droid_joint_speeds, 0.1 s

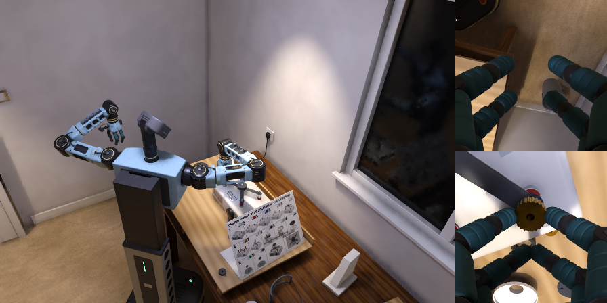R joints 97 70 -103 121 88 -83 -61, 402 -265 235, -1 0 -100, -39 92 0, 21, tips 18 -19 130, 19 18 131, -19 6 126, -19 -6 126. L joints 115 92 -88 125 -75 112 96, 331 372 399, 0 0 -100, 49 87 0, 28, tips 19 22 131, 19 -22 131, -19 -21 131, -19 21 131. Torso joints 760. Base. Camera -1129 -682 1607, 77 20 -60, 27 -96 3

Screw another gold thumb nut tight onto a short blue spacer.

[-0.06, 0.12, 0.06, 0.02, -0.02, -0.02, 2.05, 0.95, 0.000, 0.000, 0.000, 0.000, 0.000, 0.000, 0.000, 0.000, 0.000, 0.000, 0.000, 0.000, 0.00, 0.00, 0.00, 0.00, 0.00, 0.00, 0.00, 0.75, 0.000, 0.000, 0.000, 0.000, 0.000, 0.000, 0.000, 0.000, 0.000, 0.000, 0.000, 0.000, 0.000, 0.000, 0.000, 0.00]
